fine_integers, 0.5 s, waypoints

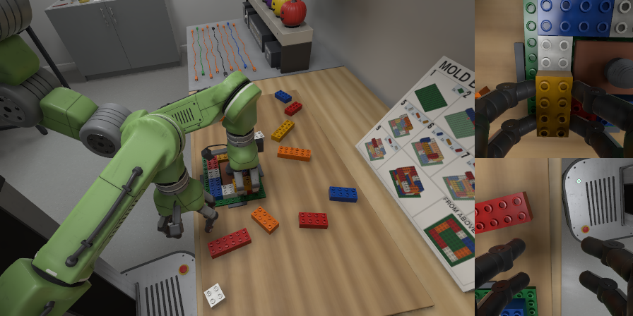R 285 -53 869, 0 0 -100, -98 18 0, 51, tips 19 -33 147, 18 33 147, -18 33 147, -18 -33 147. L 441 20 856, -1 0 -100, 18 98 -1, 26, tips 18 21 145, 18 -21 146, -18 -21 146, -18 20 146. Base. Camera 329 -362 1356, 17 67 -72, 94 -34 -9
28524,-5335,86851,-20128,24094,36,5057,1875,-3338,14681,1842,3319,14682,-1842,3285,14663,-1842,-3271,14662,44100,2020,85566,-2843,-31229,80,2595,1849,2053,14513,1842,-2142,14552,-1842,-2145,14562,-1842,2041,14576,0,0,0

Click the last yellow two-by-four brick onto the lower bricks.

28654,-5354,86853,-20137,24104,55,5069,1875,-3348,14679,1842,3330,14676,-1842,3313,14664,-1842,-3268,14657,44070,1987,86787,-2849,-31166,47,4132,1850,3247,14526,1842,-3259,14612,-1842,-3255,14586,-1842,3333,14579,-7,-1,1
